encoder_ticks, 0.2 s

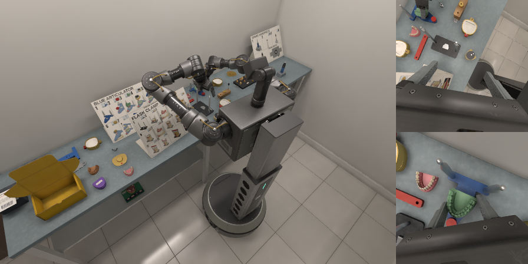R joints 95 5 -121 46 -47 22 -80, 747 -104 44, 27 26 -93, 69 -73 -1, 66. L joints 113 25 -74 126 -77 18 -50, 419 54 285, 14 -38 -91, -94 -34 0, 110. Torso joints 707. Base. Camera -437 653 1102, 55 -35 -76, -53 -85 0
3128,2106,676,2572,1513,2303,1138,66,3335,2335,1207,3477,1167,2251,1481,110,707,0,0,2048

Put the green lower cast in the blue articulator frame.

3121,2105,675,2569,1519,2300,1137,56,3335,2335,1207,3477,1167,2251,1481,110,707,0,0,2048
